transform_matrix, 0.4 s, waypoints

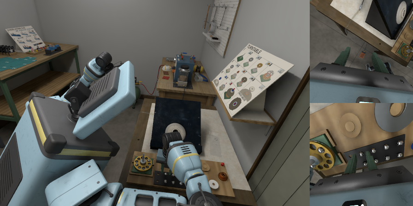R 453 -227 46, 0 0 -100, 65 -76 0, 28. L 484 272 280, 38 -19 -91, -42 -91 1, 65. Base. Camera 26 -569 756, 58 64 -51, 77 -63 8
right matrix: 0.761 0.649 -0.004 0.453 0.649 -0.761 0.000 -0.227 -0.003 -0.002 -1.000 0.046; gripper: 0.028
left matrix: 0.821 -0.423 0.382 0.484 -0.381 -0.906 -0.185 0.272 0.425 0.007 -0.905 0.280; gripper: 0.065
base: 0.000 0.000 0.000

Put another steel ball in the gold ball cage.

right matrix: 0.761 0.648 -0.004 0.453 0.648 -0.761 0.005 -0.227 0.000 -0.007 -1.000 0.031
left matrix: 0.821 -0.423 0.382 0.484 -0.381 -0.906 -0.185 0.272 0.425 0.006 -0.905 0.280
